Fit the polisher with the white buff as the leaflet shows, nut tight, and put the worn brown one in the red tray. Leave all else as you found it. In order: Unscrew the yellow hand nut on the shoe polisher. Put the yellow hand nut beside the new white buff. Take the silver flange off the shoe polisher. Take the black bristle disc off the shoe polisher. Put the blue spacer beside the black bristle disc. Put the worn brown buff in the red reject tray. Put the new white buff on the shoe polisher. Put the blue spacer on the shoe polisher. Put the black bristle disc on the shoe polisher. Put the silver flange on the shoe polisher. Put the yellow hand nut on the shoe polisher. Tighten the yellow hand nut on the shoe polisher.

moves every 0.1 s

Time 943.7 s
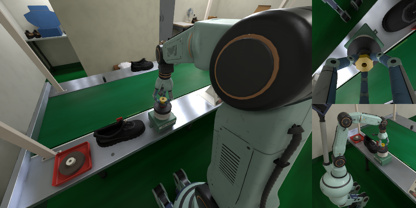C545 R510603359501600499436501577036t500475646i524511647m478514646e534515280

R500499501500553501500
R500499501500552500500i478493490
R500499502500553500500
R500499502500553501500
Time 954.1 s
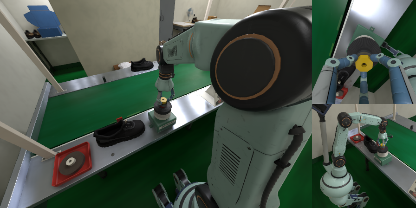C545 R510604359500600501547500412036t500475646i522513646m476513646e534515280

R500499499500489500500t500498500i502501500m498501500
R500499499500479500500t500496500i503502500m497502500
R499499499500464500500t500493500i507504500m494505500
R500500499500452500500t500493500i506504500m495504500
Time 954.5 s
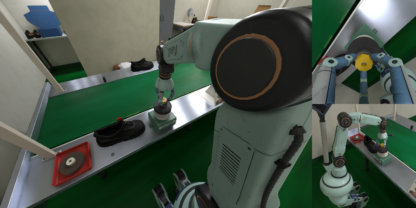C545 R510603359500600500573500432044t500470646i525515647m473515646e534515280

R500500500500448500500m498502500
R500500501500447500500t500498500i502501500
R500500500501446500500
R500500500501445500500
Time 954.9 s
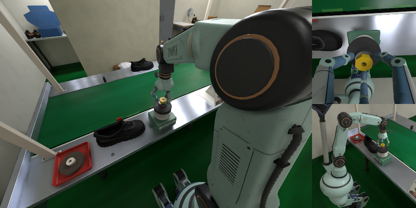C545 R510603359500600500600500494053t500465647i530517647m470517646e534515280

R500500500500446500500
R500500500500447500500
R500500500500447500500
R500500500501446500500
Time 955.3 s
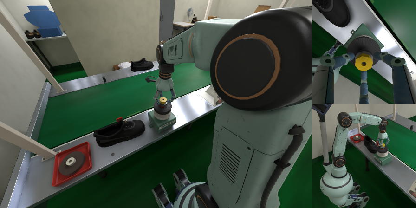C545 R510603359500600500573500569053t500465646i530517647m470517646e534515280

R500500500501446500500
R500500500500446500500
R500500500500446499500
R500500500501446499500
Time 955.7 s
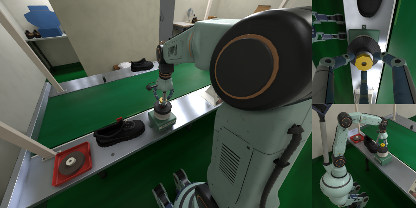C545 R510603359500600500489500599053t500465646i530517647m470517646e534515280

R500500500501447500500
R500500500500447500500
R500500500500447500500
R500500500500446500500
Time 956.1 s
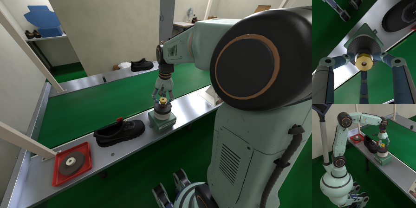C545 R510603359500600500421500561053t500465646i530517647m470517646e534515280

R500500500501446499500
R500500500501445499500
R500500500500446500500
R500500500500446500500
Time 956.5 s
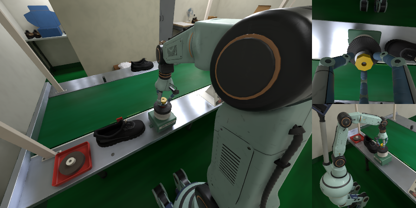C545 R510603359500600500401500484053t500465646i530517647m470517646e534515280

R500500500501447500500
R500500500501446500500
R500500500501446500500
R500500500501447499500
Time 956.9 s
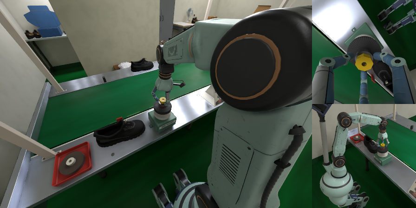C545 R510603359500600500443500418053t500465646i530517647m470517646e534515280

R500500500501446499500
R500500500500450500500
R500500500500469500500
R500500500500489500500
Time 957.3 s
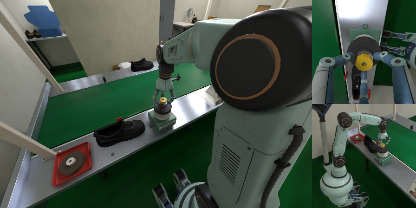C545 R510603359500600500506500400053t500465646i530517647m470517646e534515280

R500500500500498500500
hold
hold
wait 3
R500501500
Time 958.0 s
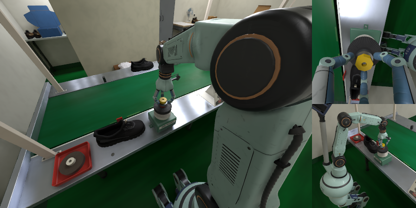C545 R510603359500600500508500400053t500465646i530517647m470517646e534515280

hold
hold
hold
R500500500500501500500t500505500i495498500m504498500
R500500500500502500500
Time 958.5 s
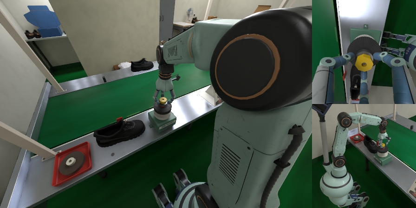C545 R510604359500600500507500400049t500467646i528516647m472516646e534515280

R500500500500505500500t500505500i495497500
R500500500500509500500t500505500i496497500m504498500
R500500500500518500500t500505500i496497500m504498500
R500500500500529500500t500505500i495497500m504498500
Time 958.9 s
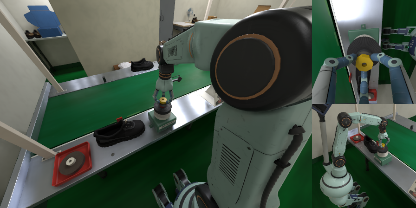C545 R510604359500600500486500401040t500472647i524513647m476514647e534515280

R500500500499541500500t500501500i499500500m500499500
R500500500499550500500t500512495i483492492m515491493
R500500500500554500500t500523489i469485482m528483484
R500500500500556500500t500532481i459479469m538477471
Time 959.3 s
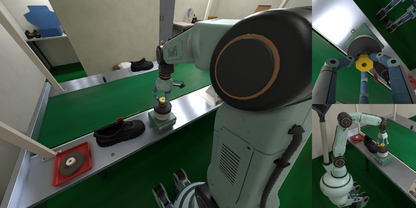C545 R511604359500600500422501437035t500475646i523511646m478514646e534515280

R499499500500556501500t500531482
R499499500499556501500i460482470
R499499500499556500500
R499499501500556500500t500529483m536476472
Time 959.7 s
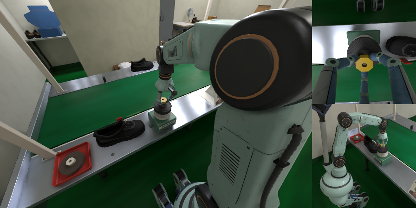C545 R511604359500600500400500505034t500476645i523510646m478514645e534515280

R499499501500555500500
R499499501500555501500i459483470
R500499501500556501500
R500498502499553500500
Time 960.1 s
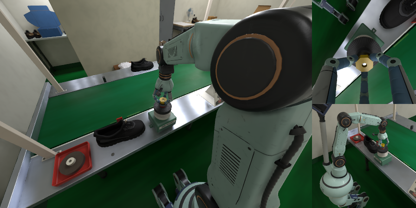C545 R511604359500600500445500584034t500476645i523510646m478514645e534515280

R500498502499542500500
R500498502500531500500i459484470
R501498502500527501500
R501498502500526501500
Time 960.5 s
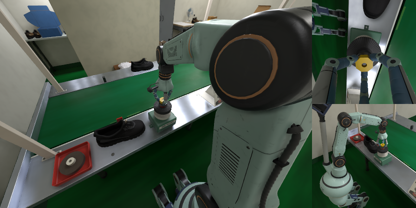C545 R510604359500600499491501600034t500476645i523510646m478514645e534515280

R501498502500525500500
R501498501500525500500i458485470m536476472
R501498501500525500500
R501498502500525500500
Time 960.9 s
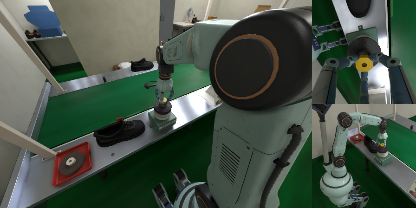C545 R510604359500600499528500596034t500476645i523510646m478514645e534515280

R501498502500525500500
R502498501500525501500
R502498501500526501500i458486470
R502498501500526500500
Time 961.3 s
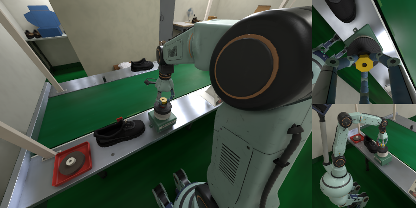C545 R510604359500600499561501579034t500476645i523510646m479514645e534515280

R501498501500526500500i457487470m535475473
R501498501500524500500
R502498501500519500500t500529484i456488470m534473472
R502498501500513500500
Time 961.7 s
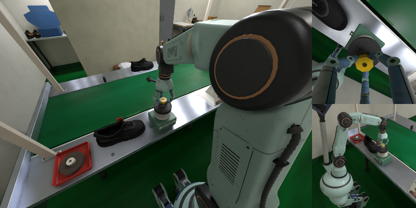C545 R510604359500600499582500557034t500476645i524507646m480516645e534515280

R502498501500510500500i454491469m532471471
R502498501501510500500
R502498501501510500500i454493469m532469471
R502498501500509500500
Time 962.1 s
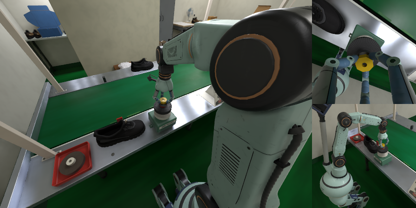C545 R510604359500600500588500547034t500476645i524507646m480516645e534515280

R502498501500510500500
R502498501500510500500t501528484i453494469m531468471
R502498501500510500500
R501500500500500500500t501528485i453496469m530467472
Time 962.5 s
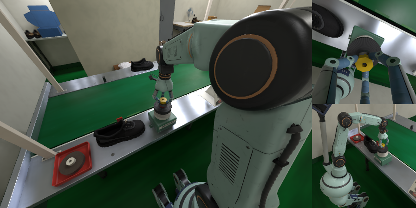C545 R510604359500600500593500537034t500476645i524507646m480516645e534516280

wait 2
Rt501528485i453496470m530467472
hold
Rt501526486i454495470m531468472
Rt501513494i473494487m518484490
Rt500499500i500500501m501500500
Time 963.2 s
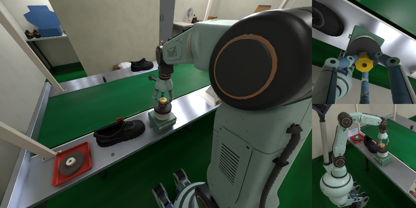C545 R510604359500600500591500541034t500476645i523508646m479516645e534516280

R501499499t500498500i502501500m498501500
Rt500496500i503503500m496502500
R500495500t500488500i509510499m489504500
R500487500t500474500i522518499m477510500
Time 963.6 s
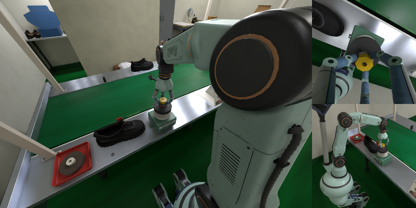C545 R510603359500600500592500540045t500470645i528510646m475518646e534515280

R501476499502500501500t500474501i523519500m477510501
R501464498504500502500i515512500
R501456496509500503500i505505500m492503500
R502451494514500504500
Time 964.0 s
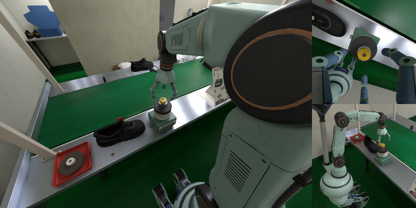C545 R510589358497600507592500540094t500445646i549527646m453528647e536513272

R503450492516500505500
R503450492517500506500
R503451491517500506500
R504452490517500506500
